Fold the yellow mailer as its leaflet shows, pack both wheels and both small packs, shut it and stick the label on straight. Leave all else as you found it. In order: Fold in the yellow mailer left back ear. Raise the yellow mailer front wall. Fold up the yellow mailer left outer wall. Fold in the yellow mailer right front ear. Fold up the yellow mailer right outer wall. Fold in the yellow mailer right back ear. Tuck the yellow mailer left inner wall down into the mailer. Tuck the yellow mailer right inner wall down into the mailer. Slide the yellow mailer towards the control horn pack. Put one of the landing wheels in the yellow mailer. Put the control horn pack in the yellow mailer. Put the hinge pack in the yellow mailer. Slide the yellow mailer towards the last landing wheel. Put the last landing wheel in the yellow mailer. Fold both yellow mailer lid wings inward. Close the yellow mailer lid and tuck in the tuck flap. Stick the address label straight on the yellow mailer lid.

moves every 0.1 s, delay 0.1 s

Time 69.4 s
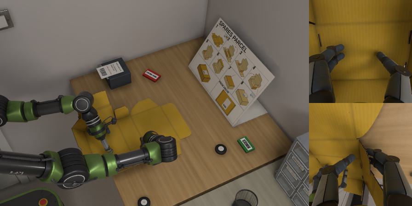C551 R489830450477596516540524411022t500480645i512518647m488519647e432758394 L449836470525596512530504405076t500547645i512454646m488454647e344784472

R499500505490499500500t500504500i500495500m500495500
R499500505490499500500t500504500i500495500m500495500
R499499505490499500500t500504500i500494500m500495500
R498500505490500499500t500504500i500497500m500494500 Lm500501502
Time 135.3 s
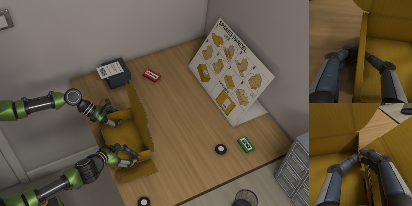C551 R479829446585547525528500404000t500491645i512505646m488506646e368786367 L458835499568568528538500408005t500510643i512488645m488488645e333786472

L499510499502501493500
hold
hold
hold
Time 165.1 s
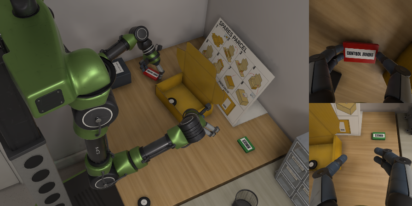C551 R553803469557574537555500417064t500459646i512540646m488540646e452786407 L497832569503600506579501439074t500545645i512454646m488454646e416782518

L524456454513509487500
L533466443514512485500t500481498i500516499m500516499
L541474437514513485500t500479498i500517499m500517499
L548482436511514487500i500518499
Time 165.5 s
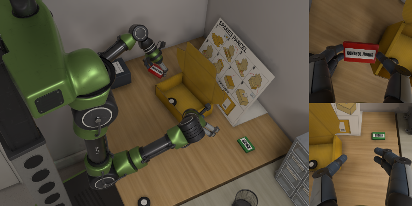C551 R552803469557573537555500417064t500459646i512540646m488540646e452786407 L504818557516597517574500432075t500546645i512454646m488454647e413784512

L553489437508514490500
L556496439505514493500
L556504443503513496500
L546522455498510502500
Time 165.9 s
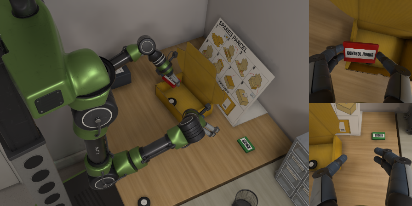C551 R553803469557574537555500417064t500459646i512540646m488540646e452786407 L520813537530592524563500422074t500545645i512454647m488454647e415784507

L532541470494507508500
L517554485490504513500
L508556495490502514500
L503546499491501512500
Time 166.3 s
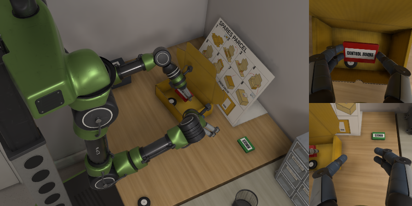C551 R553803468557574537555500417064t500459646i512540646m488540646e452786407 L533823525527595518555501417074t500545645i512454647m488454647e425781508

L500534500493500509500
L499519500
hold
hold
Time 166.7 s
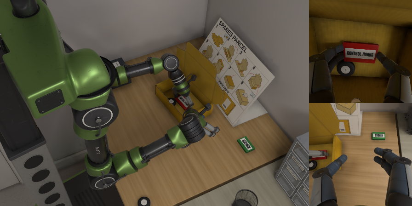C551 R553803469557574537555500417064t500459646i512540646m488540646e452786407 L534836525515598510555500416074t500545645i512454647m488454646e432778510

hold
hold
L499500500500500500500
hold
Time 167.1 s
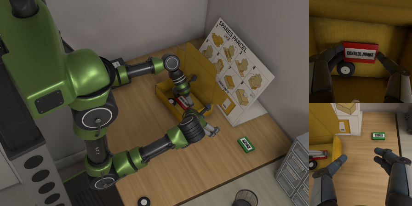C551 R553803468557573537555500417064t500459646i512540646m488540646e452786407 L534836525514598510555501416074t500545645i512454647m488454646e433778511

hold
hold
L499499500500500500500
hold
hold
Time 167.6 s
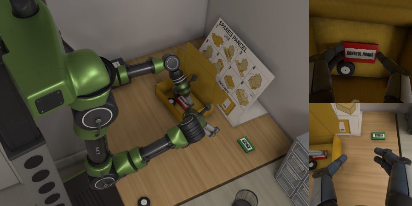C551 R553803469557573537555500417064t500459646i512540646m488540646e452786407 L534836525514599510555501416074t500546645i512454647m488454646e433778511

hold
Rt500499500m500501500 Lt500481498i500516499m500516499
Rt500491500i500509500m500510500 L499501500t500491500i500508500m500507500
Rt500483500i500517500m500518500 L498502500499500499500t500501500i500499500m500500501
Lt500502500i500498500m500498500
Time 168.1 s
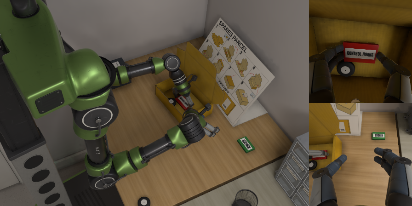C551 R553803469557573537555500417068t500457646i512542646m488542647e452786407 L534836525514599510555501416075t500546645i512454647m488454647e433778511

Ri500510500 L498499500500500498500t500502500i500497500m500497500
L497484499503500494500t500503500i500496500m500495500
Rm500501500 L497466499506501490500t500509500i500492500m500490500
R499500500 L494448500509501485500t500511500i500491500m500489500
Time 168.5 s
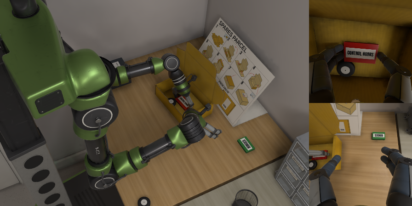C551 R553803468557574537555500417098t500442646i512557647m488557647e452786407 L534836525515598511555500416081t500549645i512451647m488452647e432778510

R500500499499500501500 L490440504511500483500m500493500
R504503497498501504500 L478444516511500483500t500504500
R508505494496501507500 L465453529510500484500
R512508492494502509500 L452466543509500486500
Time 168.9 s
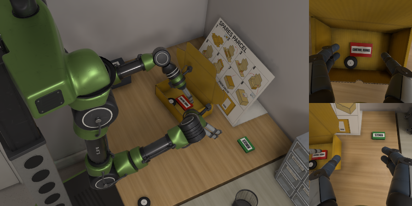C551 R553803468556574537555500417098t500442646i512557647m488558647e453786407 L531819526532593521554500416100t500559645i512443647m488442647e422782507

R514510491493502511500 L443476551508500488500
R515511491493503512500 L438482556507499489500
R516512490492503512500 L436484557507499490500
R519513491492503513500 L436484557507499490500
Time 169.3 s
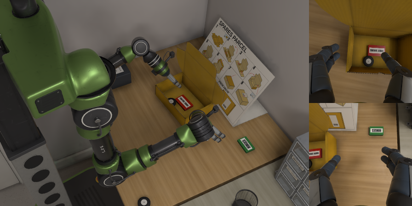C551 R557806466548582531553501415098t500442646i512557647m488558647e461786409 L516809541545585528554499416100t500560645i512442647m488442647e406786505

R525515492491503514500 L437485556507500491500
R541520496490504517500 L446487549506500492500
R558524501488505519500 L457490539505500494500
R569527507488505520500 L473494525
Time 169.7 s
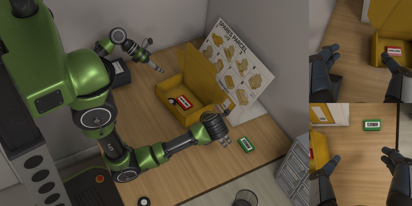C551 R565812463535591521550501414098t500442646i512557647m488558647e474785413 L496804558554577534554499416100t500560645i512442647m488442647e395786500

R573527510488505519500 L486497513502499498500
R565529511490505516500 L494499505
R555531510492504512500
R541531508494503509500
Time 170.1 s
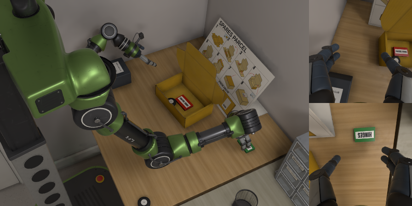C551 R587821465515599507545500411098t500442646i512557647m488558647e503773421 L490803565556574536554500416100t500560645i512442647m488442647e394786498

R525522504
R512511502498501502500
hold
hold
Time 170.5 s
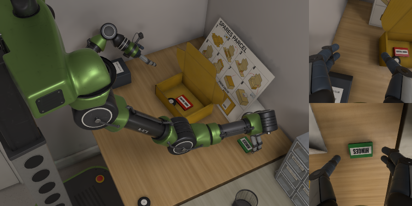C551 R597830467507600502543499410098t500442646i512557647m488558647e519761426 L490803565556574536555500416100t500560645i512442647m488442647e394786498

hold
R499510500t500501500i500498500m500498500
R500520500500501500500t500510500i500490500m500490500
R500525500t500511500i500488500m500488500
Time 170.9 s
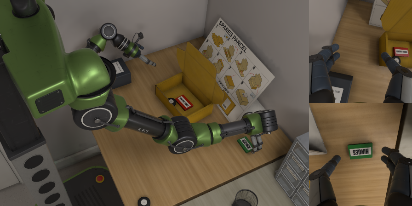C551 R597831467507600501543498410097t500442646i512556647m488557647e520760426 L490802565556574536555500416100t500560645i512442647m488442647e394786498

R500523500t500511500i500488500m500488500
R500515499t500511500i500488500m500488500
Rt500503500i500498500m500498500
Rt500510500i500493500m500493500
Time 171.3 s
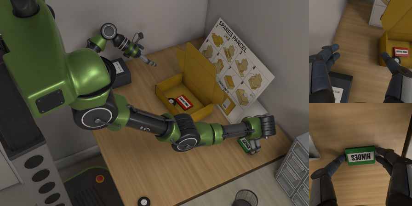C551 R598837467507600502542499409071t500454646i512542647m488543647e522757427 L490802565556574536555500416100t500560645i512442647m488442647e394786498

Rt500518498i500488499m500487499
Rt500523496i500484498m500483498
hold
R498503499t500521496i500482497m500483498
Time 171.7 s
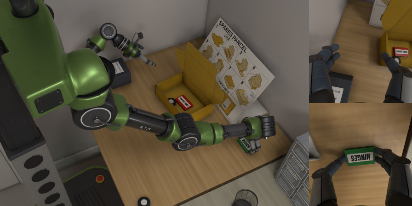C551 R598838467507600502542499409064t500459645i512540647m488540646e522757427 L490802565556574536555500416100t500560645i512442647m488442647e394786498

hold
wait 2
R498488499
R496474499
R489458498502499497500
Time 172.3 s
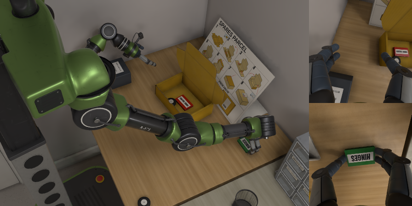C551 R598837467507600501542498409063t500459645i512540646m488540646e522757427 L490803565556574536555500416100t500560645i512442647m488442647e394786498

R477451496503498495500
R460454492505497491500
R445461489507496488500
R432469490509495485500
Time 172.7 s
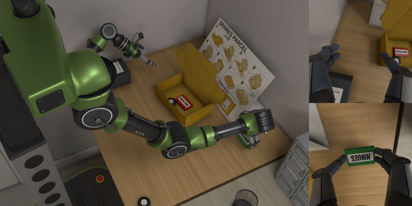C551 R593824466512599504543499410063t500459645i512540646m488540646e511767424 L490802565556574536555500416100t500560645i512442647m488442647e394786498

R422473497510495484500
R419477512510495484500
R425482533508495487500
R435488554506495491500
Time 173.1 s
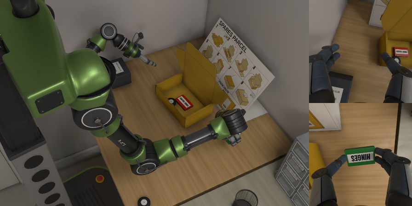C551 R571815465528595515548500412063t500459645i512540646m488540646e484782417 L490802565556574536555500416100t500560645i512442647m488442647e394786498

R446494569504496495500
R453498577502497497500
R456500580502497498500
R457499582502497498500
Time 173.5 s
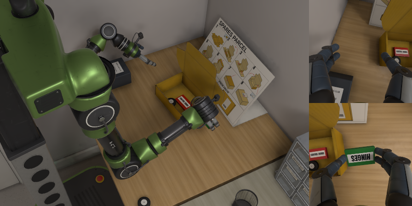C551 R553812484535591521551500414063t500459645i512540646m488540646e471785416 L490802565556574536555500416100t500560645i512442647m488442647e394786498

R458499582502497498500
R460505579501498500500
R465520570498498504500
R474536555495498510500
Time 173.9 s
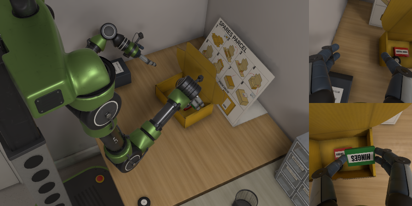C551 R540812510536591522554499416063t500459645i512540646m488540646e471784423 L490802565556574536555500416100t500560645i512442647m488442647e394786498

R485549535492498515500
R494552517490499516500
R499544506492500514500
R501531501494500510500
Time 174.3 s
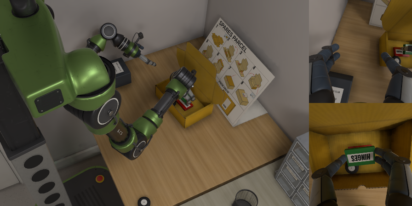C551 R533826525524596515555500417063t500459645i512540646m488540646e477781434 L490803565556574536555500416100t500560645i512442647m488442647e394786498

hold
R500507499
hold
hold
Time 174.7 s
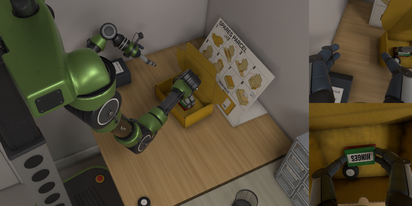C551 R533833525516598510555500417063t500459645i512540647m488540646e480778437 L490802565556574536555500416100t500560645i512442647m488442647e394786498

hold
Rt500517498i500485498m500486499 Lt500497500i500502500m500502500
Rt500507500i500494500m500494500 Lt500488500i500510500m500511500
R499500499t500499500i500501500m500501500 Lt500487500i500511500m500512500
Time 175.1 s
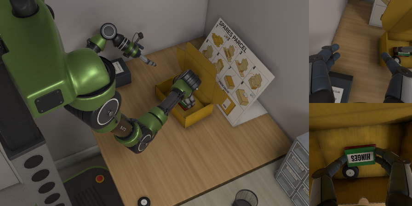C551 R533834525515598510555500417063t500459645i512540647m488540646e480778438 L490803565556574536555500416100t500559645i512443647m488442647e394786498

R499497499501500499500t500498500i500502500m500502500 L500500497t500487500i500511500m500512500
R498481498504500494500t500498500i500503500m500503500 L505502488t500487500i500511500m500512500
R497463498508500488500t500497500i500504500m500504500 L511506476t500488500i500512500m500512500
R496445497512500483500t500490500i500510500m500510500 L516509465t500488500i500512500m500512500
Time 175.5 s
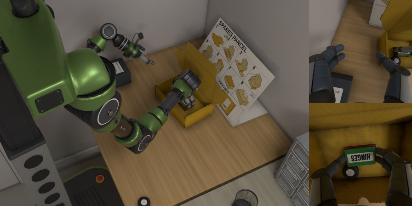C551 R533833525517598511555500417069t500456645i512542647m488543646e480779437 L490803564556574536555500416070t500543645i512455647m488457647e393786498

R496440496513500482500t500489500i500511500m500510500 L517510462t500488500i500512500m500512500
R497454496510500486500i500508500 L512507470t500489500i500512500m500512500
R498473498 L507504483t500495500i500505500m500505500
Lt500496500i500506500m500505500
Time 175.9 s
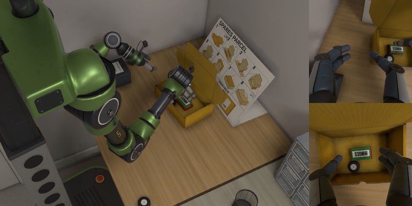C551 R533816525534591523555500417089t500446645i512552647m488552646e473782430 L495806554556574537555500416042t500529645i512470647m488471647e390786495

Lt500497499i500503499m500502499
Lt500491498i500507498m500507498
Lt500498500i500502500m500502500
Lt500493498i500506499m500506499
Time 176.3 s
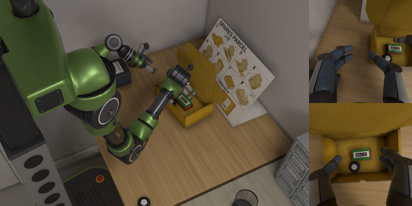C551 R533814525536590524555500417091t500445645i512553647m488553646e472783429 L496806553556574536555500416031t500523645i512475646m488476646e389786495

Lt500504501i500499501m500498501
R499499498 L499499499m500498501
Lm500497501
hold
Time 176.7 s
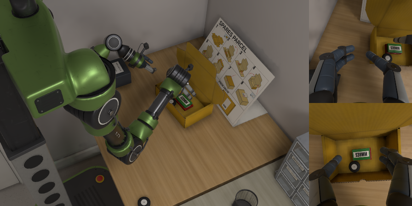C551 R533813525536590524555500417091t500445645i512553647m488553646e472783429 L496806552556574536555500416030t500524645i512477646m488477647e389786495

hold
R500499489501500498500t500506501i500497500m500495501 L502501495
R500500479502500496500t500513501i500489500m500487501 L504503491
R500500470504500494500t500513500i500489500m500488500 L506505487
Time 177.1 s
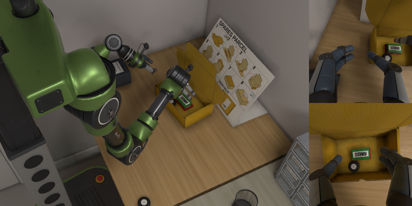C551 R533813523537590525555500417086t500448646i512552647m488551647e472783428 L496806552556574536555500416031t500525645i512476647m488476647e389786495

R500500466504500493500t500511500i500489500m500489500 L506505485
R501499465505500493500t500512500i500488500m500489500 L506505486
R501499466504500493500t500512500i500488500m500488500 L507505486500500501500
R501499466504500494500t500512500i500488500m500488500 L507505487
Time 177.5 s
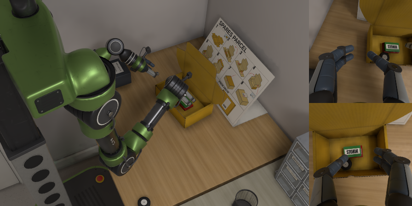C551 R533813513543586529555500417056t500463646i512537647m488537647e466785419 L498808548556574536555500416031t500525645i512476647m488476647e388786495

R501500467504500494500t500506500i500488500m500489500 L507506486
R501500465504500493500t500506500i500494500m500494500 L507506486499500500500
R502502465505501493500t500501500i500498500m500499500 L508508486
R508509466505501492500t500507499i500496499m500496499 L515517489
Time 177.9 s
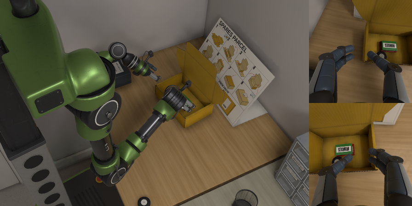C551 R534813503549581533556500417035t500473646i512526647m488525647e459786410 L501810544555575536555500416031t500525645i512476647m488476647e387786495

R515518471505500492500t500501500i500499500m500499500 L522526494
R519525484t500506498i500495499m500495499 L524530501
R520527497t500499500i500499500m500500501 L523530506
R519526507m500501500 L520527510
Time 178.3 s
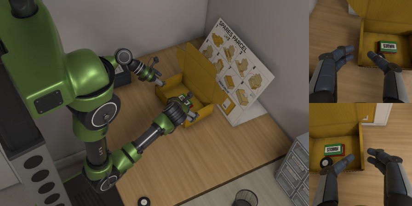C551 R538818494555575537556500417028t500477645i512523646m488523646e452786404 L507818542555575536555500416031t500525645i512476647m488476647e390786497

R518525511i500501500 L518526511500500500500
R518524512 L518525512
R518525512 L517525512
R519525512 L518524512
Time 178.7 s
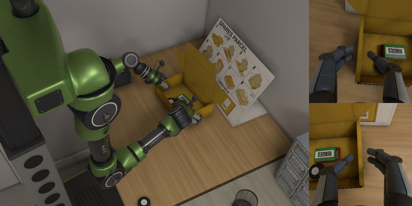C551 R545827498555575537556500417031t500475645i512523646m488524647e456786408 L513827546555575536555500416031t500525645i512476647m488476647e395786500

R517524511 L517524511
R512517508 L512517508
R506509504 L506509504
hold
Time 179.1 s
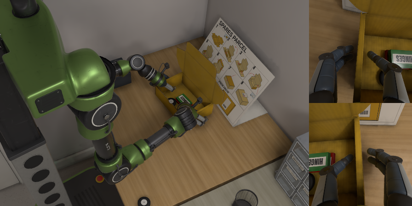C551 R550834501555575537555500417031t500475645i512524646m488524647e462786412 L519834549555575536555500416031t500525645i512476647m488476647e402786503

L499499500500500500500
L499499499
hold
hold
hold
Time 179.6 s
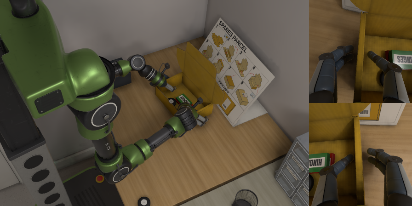C551 R550834501555575537556500417031t500475645i512524646m488524647e462786412 L519834549555575536555500416031t500525645i512476647m488476647e402786504

R500499501 L500500500
hold
hold
hold
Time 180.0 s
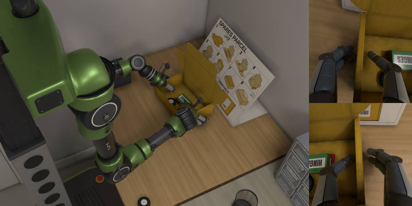C551 R550834502555575537556500417031t500475645i512524646m488524647e462786413 L519834549555575536555500416031t500525645i512476647m488476647e402786504

Rt500504500i500496500m500496500 Lt500497500i500504500m500504500
Rm500495500 Lt500496500i500505500m500505500
Rt500505500i500496500m500495500 Lt500496500i500505500m500505500
Rt500505500i500496500m500495500 Lt500496500i500505500m500505500
Rt500505500i500496500m500495500 Lt500496500i500505500m500505500
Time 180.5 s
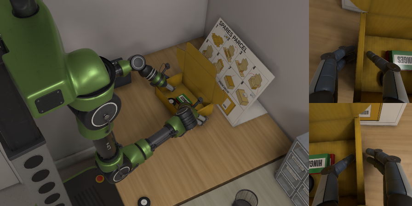C551 R550834502555575537556500417024t500479645i512520646m488520647e462786413 L519834549555575536555500416024t500521645i512480647m488480647e402786504

Rt500505500i500496500m500495500 Lt500496500i500505500m500505500
Rt500505500i500496500m500495500 Lt500496500i500505500m500505500
Rt500505500i500496500m500495500 Lt500496500i500505500m500505500
Rt500505500i500496500m500495500 Lt500496501i500505500m500506500
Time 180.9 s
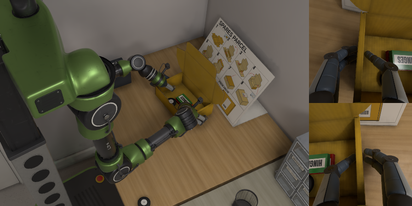C551 R550834502555575537556500417012t500486645i512515646m488514647e462786413 L519834549555575536555500416013t500516645i512486647m488486647e402786504

Rt500505500i500496500m500495500 Lt500496501i500503500m500503500
Rt500501500i500500501m500498499 Lt500495500i500500499m500500499
Rt500505497i500496498m500494497 Lt500498499i500502499m500503499
Rt500510494i500492496m500490495 Lt500494497i500507497m500508497
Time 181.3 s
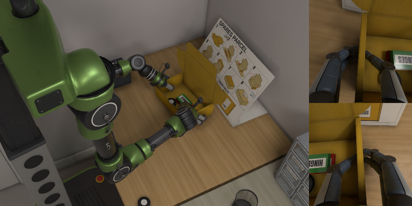C551 R550834502555575537556500417007t500488646i512513647m488513648e462786413 L519834549555575536555500416008t500513646i512488647m488488647e402786504

Rt500514493i500489495m500487495 Lt500489495i500512496m500513496
Lt500486493i500514494m500515494
L500499499i500513495m500513495
Li500512495
Rm500488495
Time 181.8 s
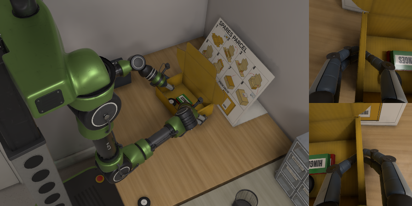C551 R551835502555575537555500417004t500490644i512512646m488512647e462786413 L519834549555575536555500416004t500511645i512490646m488490647e402786504

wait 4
B497500499
B490500497
B478501494
B466502491
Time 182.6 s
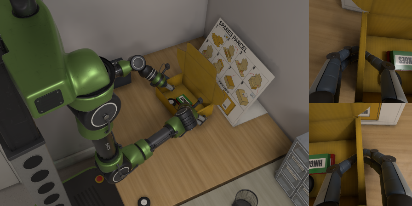C551 R550835501555575536555500417004t500490644i512512646m488512646e461786412 L519835549555575536555500416004t500511645i512490646m488490647e401786503

B455502489
B446502486
R498499499 B439503484
B434503483
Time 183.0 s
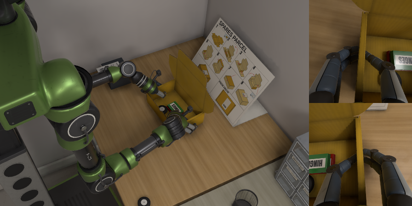C551 R537834488556575535553500415004t500490644i512512646m488512646e445786401 L507834536556575534552500415004t500511645i512490646m488490647e388786494

B431503482
B430503481
B431504481
B434504483
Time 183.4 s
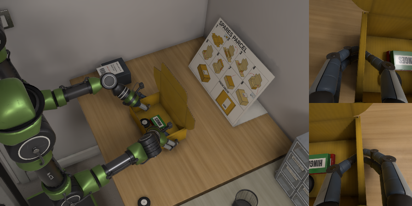C551 R515835467558575532548500412004t500490644i512512646m488512646e419786386 L488834517558575531548500412004t500511645i512490646m488490647e367786481

B439503484
B446502486
B455502488
Lm500514494 B465502491
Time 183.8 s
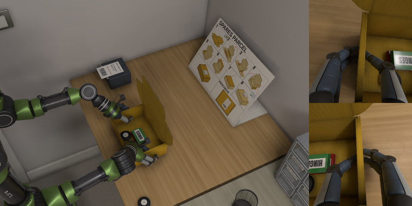C551 R494834449560575529544500410004t500490644i512512646m488512646e395786373 L469834501559575529543500410004t500511645i512490646m488490647e348786471

B477501494
B489500497
hold
Rt500511495i500489496
